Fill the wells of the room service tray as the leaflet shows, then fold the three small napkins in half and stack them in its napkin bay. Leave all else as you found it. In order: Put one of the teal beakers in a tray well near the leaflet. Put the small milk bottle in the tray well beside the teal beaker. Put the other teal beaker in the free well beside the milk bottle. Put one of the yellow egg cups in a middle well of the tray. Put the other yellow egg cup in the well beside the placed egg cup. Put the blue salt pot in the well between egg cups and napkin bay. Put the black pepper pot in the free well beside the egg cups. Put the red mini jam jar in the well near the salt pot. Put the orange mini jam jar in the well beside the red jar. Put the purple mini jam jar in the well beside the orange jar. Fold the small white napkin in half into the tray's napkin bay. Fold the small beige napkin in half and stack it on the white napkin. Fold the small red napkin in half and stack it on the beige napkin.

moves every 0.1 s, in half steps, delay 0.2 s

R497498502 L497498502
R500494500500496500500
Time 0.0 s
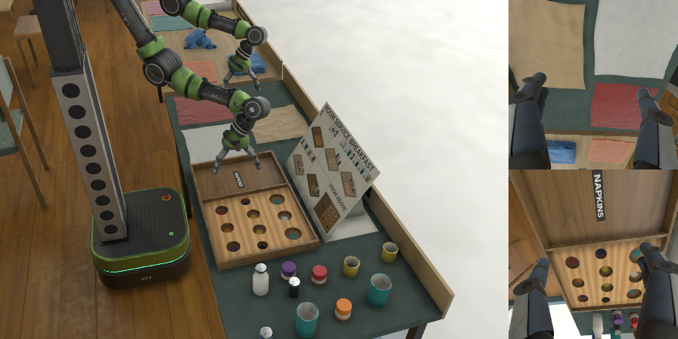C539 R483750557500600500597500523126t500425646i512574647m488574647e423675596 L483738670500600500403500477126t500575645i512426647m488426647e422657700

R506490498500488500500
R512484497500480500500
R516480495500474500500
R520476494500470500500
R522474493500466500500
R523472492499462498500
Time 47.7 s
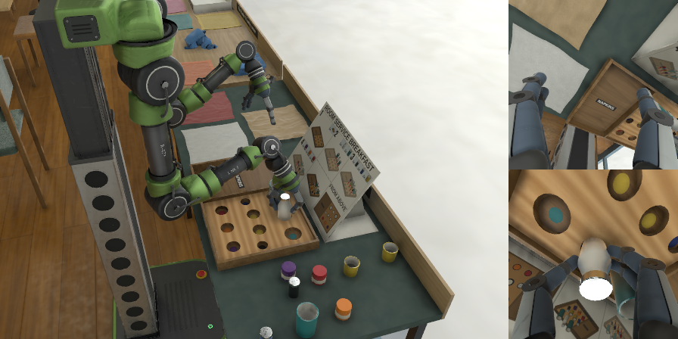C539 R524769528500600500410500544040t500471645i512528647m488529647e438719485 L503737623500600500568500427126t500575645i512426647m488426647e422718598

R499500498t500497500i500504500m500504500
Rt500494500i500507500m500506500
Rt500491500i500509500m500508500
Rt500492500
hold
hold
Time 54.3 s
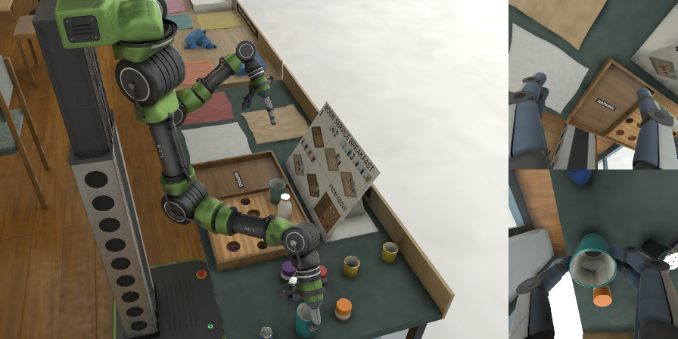C539 R533768425500600500468500595050t500465645i512532647m488533646e451718481 L503737623500600500568500427126t500575645i512426647m488426647e422718598

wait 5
R498498501
hold
hold
R498490501
R498480501
R498458501
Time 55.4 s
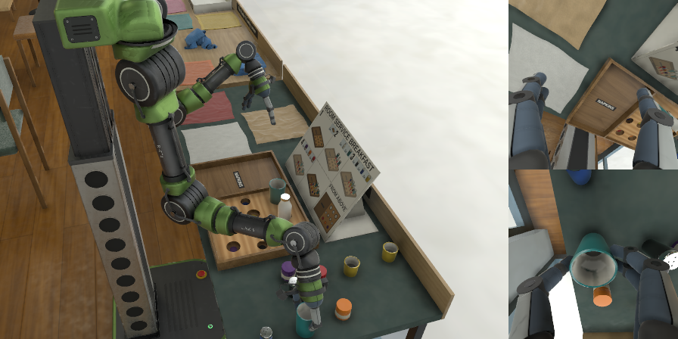C539 R533768425500600500468500595049t500466645i512532646m488532647e451718481 L503737623500600500568500427126t500575645i512426647m488426647e422718598

R497440499
R497418499
R497408502
R496410519502494499500
R496424541502490499500
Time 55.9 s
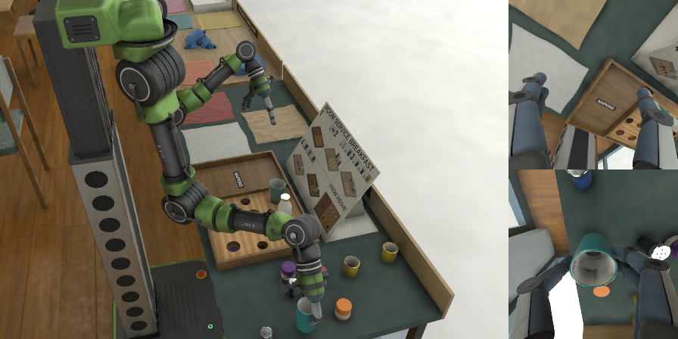C539 R533757425500600499468501595049t500466645i512532646m488532647e452718481 L503737623500600500568500427126t500575645i512426647m488426647e422718598

R496448567500482500500
R494472585500478500500
R494488595501476502500
R492496601501474502500
R494498603501474502500
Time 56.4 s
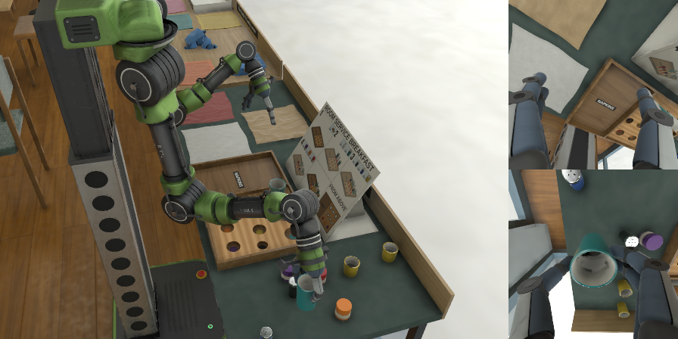C539 R532747437500600500458500591049t500466645i512532646m488532647e448718484 L503737623500600500568500427126t500575645i512426647m488426647e422718598

R494498603500474500500
R494498600502474499500
R494498600502474499500
R494498600502474499500
R492498601502474499500
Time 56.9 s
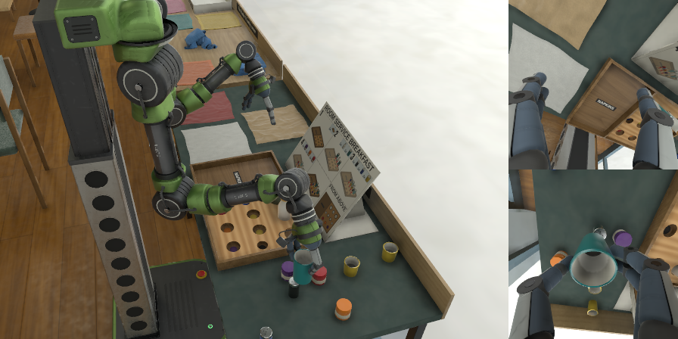C539 R532747456500600499443500582049t500466645i512532646m488532647e441719487 L503737623500600500568500427126t500575645i512426647m488426647e422718598

R492498601502474499500
R492498601500474500500
R492498601501474502500
R494498600501474502500
R494498600503474501500
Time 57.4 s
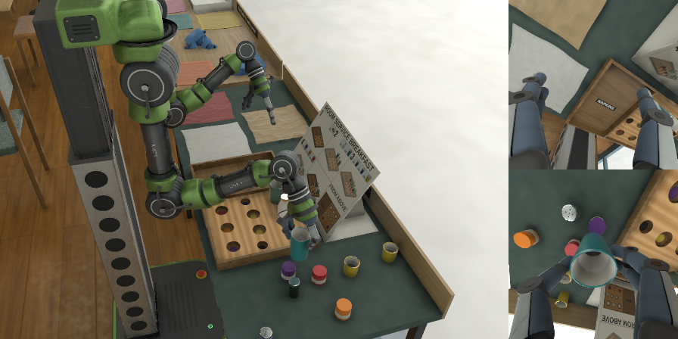C539 R530747478500600499428501570049t500466645i512532646m488532647e436719487 L503737623500600500568500427126t500575645i512426647m488426647e422718598

R494498600502474499500
R492498601502474499500
R493502598502474499500
R494520588502476499500
R495540573503480501500
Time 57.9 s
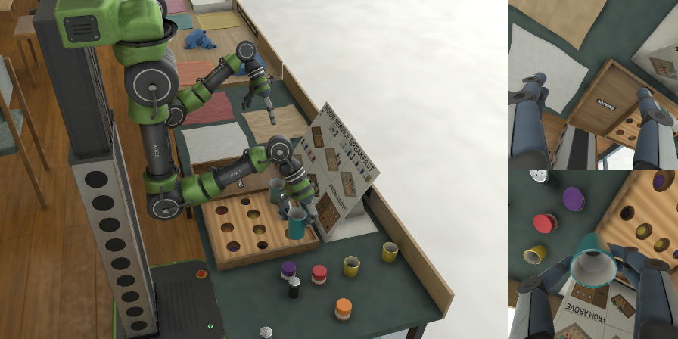C539 R530747497500600499418500557049t500466645i512532646m488532647e436719486 L503737623500600500568500427126t500575645i512426647m488426647e422718598

R496554548
R497558524
R498546508500498500500
R498532501
R497518499
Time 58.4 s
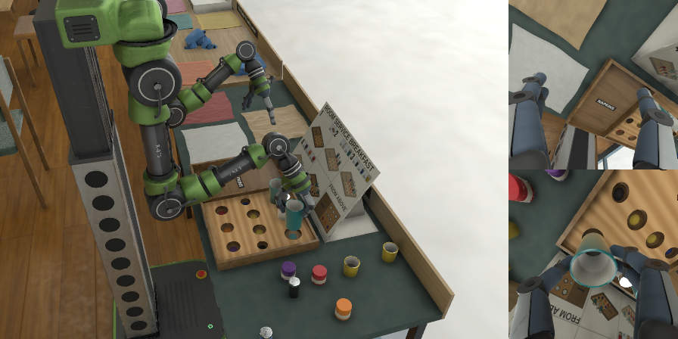C539 R529755508500600500412500548049t500466645i512532646m488532647e436719485 L503737623500600500568500427126t500575645i512426647m488426647e422718598

hold
hold
hold
hold
hold
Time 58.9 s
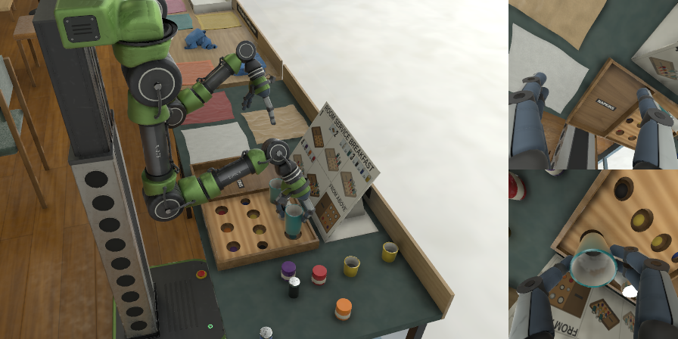C539 R529759508500600500412500548049t500466645i512532646m488532647e435719485 L503737623500600500568500427126t500575645i512426647m488426647e422718598

hold
R499502498
R501506497
R501508497502500499500
R501510497
R499510498
R499512498
R499512498
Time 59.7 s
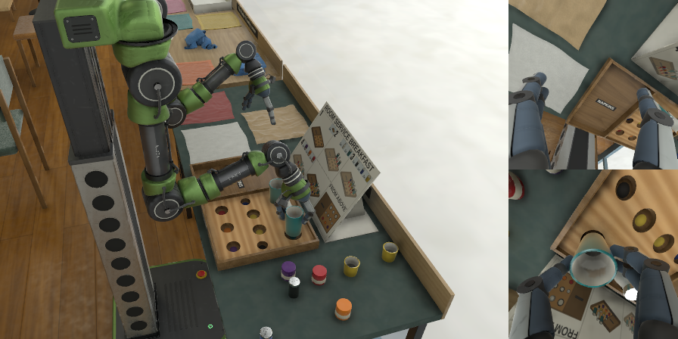C539 R530761508500600501412500548049t500466645i512532646m488532647e435719485 L503737623500600500568500427126t500575645i512426647m488426647e422718598

R499512498
R499510498
R498510501
R498510501
R498512501
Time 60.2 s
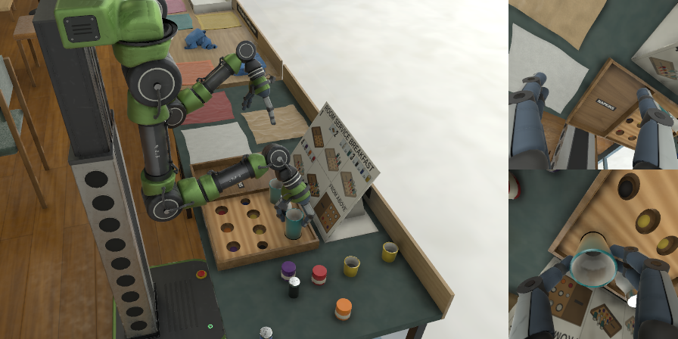C539 R530763508500600500412500548049t500466645i512532646m488532647e434719484 L503737623500600500568500427126t500575645i512426647m488426647e422718598

R497512499
R497512499
R499510498
R499510498
R499510498
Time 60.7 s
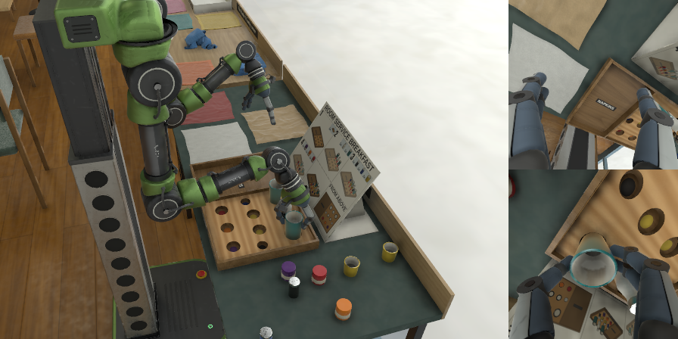C539 R530766508500600500412500548049t500466645i512532646m488532647e434718484 L503737623500600500568500427126t500575645i512426647m488426647e422718598

R497510499
R497498499
hold
hold
hold
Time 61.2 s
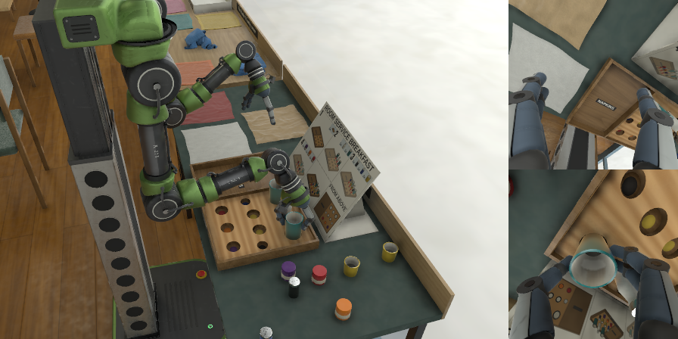C539 R530767508500600501412500548049t500466645i512531646m488532646e434718484 L503737623500600500568500427126t500575645i512426647m488426647e422718598

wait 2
Rt500507499i500495499m500494499
Rt500502500i500499500m500498500
Rt500499500i500501500m500501500
Rt500498500i500502500m500502500
Rt500497500i500503500m500503500
Rt500495500i500507500m500506500
Rt500491500i500510500m500509500
Rt500493500
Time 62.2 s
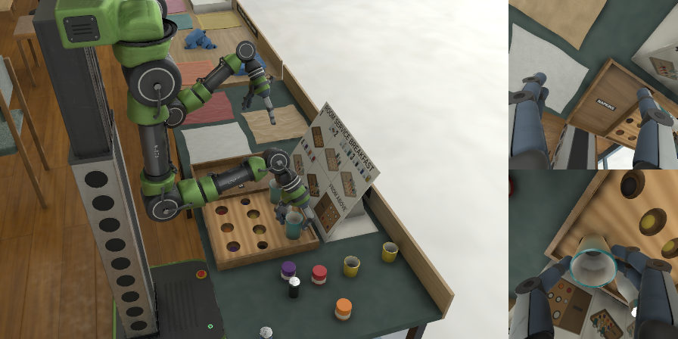C539 R530767508500600501412500548057t500462645i512535646m488536646e434718484 L503737623500600500568500427126t500575645i512426647m488426647e422718598

Rm500505500
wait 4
R497492499
R497482499
R497462499
R500442500
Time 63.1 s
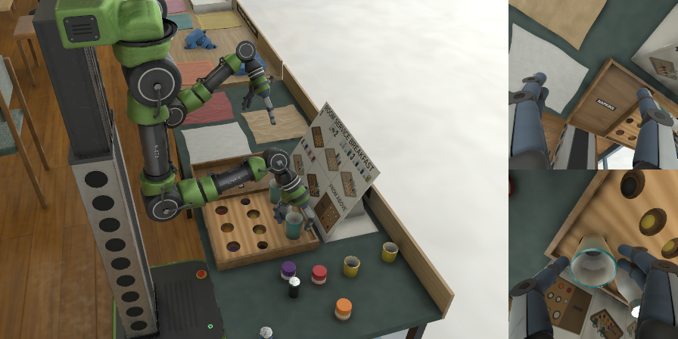C539 R529766508500600501412500548071t500455645i512543646m488543647e434718484 L503737623500600500568500427126t500575645i512426647m488426647e422718598

R502424496
R507416493500502500500
R523432473503508501500
R543458452507514503500
R558480435509518503500
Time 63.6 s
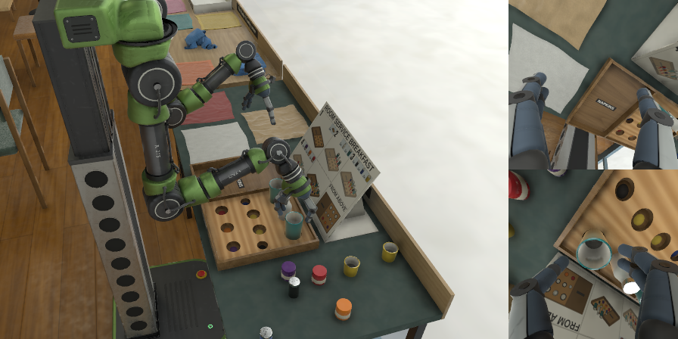C539 R530754508500600501412500548071t500455645i512543646m488543647e437719486 L503737623500600500568500427126t500575645i512426647m488426647e422718598

R565494428511518505500
R567500427511520502500
R568500426511520502500t500501500
R567502427510520501500
R571502429510520501500
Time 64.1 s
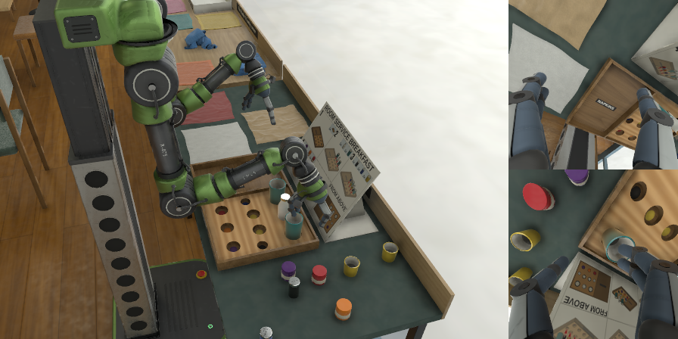C539 R542750495498600508419494558071t500455645i512543646m488543647e448718488 L503737623500600500568500427126t500575645i512426647m488426647e422718598

R573506437510520501500
R581508444510520501500
R584512456510520501500
R589514468509518499500i500499500m500499500
R590516481506518498500
